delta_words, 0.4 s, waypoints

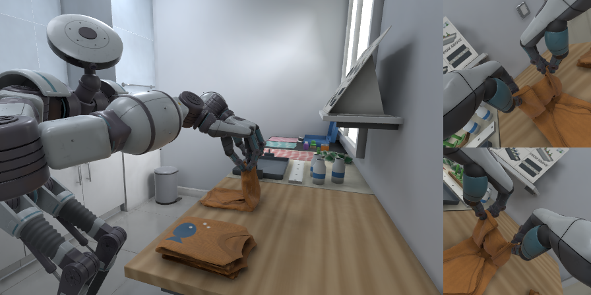R 81 203 766, 33 94 -4, 94 -33 6, 0, tips 22 46 153, 31 65 156, 6 63 154. L 114 202 888, 30 94 -16, -76 33 56, 0, tips 22 -51 152, 27 -71 155, 7 -68 153. Base. Camera 358, 0 19 98, 100 -1 0

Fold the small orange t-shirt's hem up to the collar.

R right 23 up 14 near 7 tipaway 1 tipleft 3t504534485i497474488m501491495 L right 23 up 14 near 7 tipaway 1 tipleft 2t503472487i501523490m500510495 B500500500
